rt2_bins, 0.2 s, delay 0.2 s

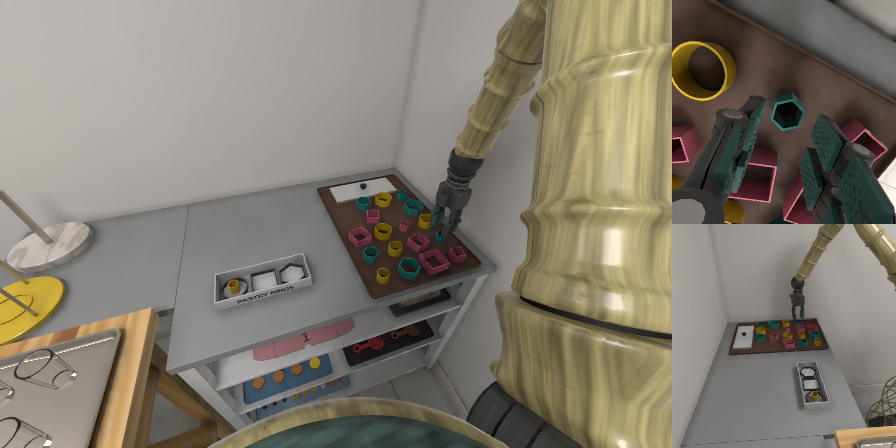R 573 -617 918, -2 2 -100, -100 -9 2, 41. Base. Head -24 41. Camera 127 -36 1480, 69 -31 -66, -41 -91 0

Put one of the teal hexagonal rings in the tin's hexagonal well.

0 128 128 128 128 128 128 161 128 128 128 128 128
